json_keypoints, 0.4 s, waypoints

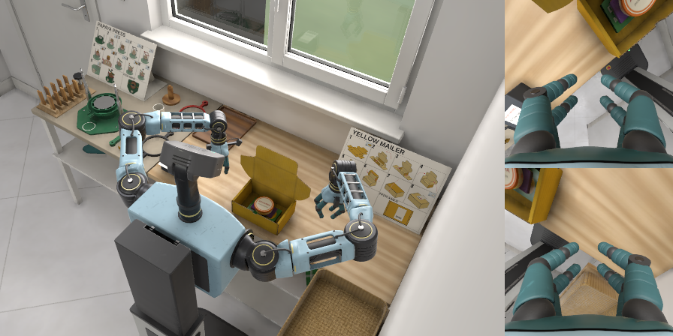R 498 -263 191, -8 8 -99, 54 -83 -11, 25, tips 19 -21 131, 19 20 131, -19 21 131, -19 -21 131. L 472 193 185, -8 -8 -99, -68 -72 11, 32, tips 18 24 131, 19 -24 131, -19 -25 131, -19 25 131. Base. Camera -536 -534 1492, 60 34 -72, 52 -85 3
{"right": {"points": [507.3, -273.1, 310.7, 486.0, -244.2, 194.0, 510.3, -281.9, 189.0], "thumb": [18.5, -21.1, 131.2], "index": [18.6, 20.2, 131.2], "middle": [-18.6, 20.6, 131.2], "ring": [-18.6, -20.9, 131.0]}, "left": {"points": [482.4, 202.2, 304.2, 454.7, 174.1, 187.9, 490.1, 211.8, 182.0], "thumb": [18.3, 24.1, 130.9], "index": [18.6, -24.1, 131.2], "middle": [-18.6, -25.5, 131.5], "ring": [-18.6, 25.4, 131.4]}, "base": [0.0, 0.0, 0.000]}

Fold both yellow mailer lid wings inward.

{"right": {"points": [540.6, -255.6, 303.3, 507.2, -228.2, 189.1, 543.2, -254.8, 181.2], "thumb": [18.5, -21.0, 131.3], "index": [18.6, 20.9, 131.1], "middle": [-18.6, 21.4, 131.2], "ring": [-18.6, -22.2, 131.1]}, "left": {"points": [533.0, 223.2, 299.0, 501.0, 203.5, 183.8, 529.8, 218.5, 178.0], "thumb": [18.3, 18.7, 129.9], "index": [18.6, -16.8, 129.1], "middle": [-18.6, -17.3, 129.4], "ring": [-18.6, 17.4, 129.3]}, "base": [0.2, -0.4, 0.001]}
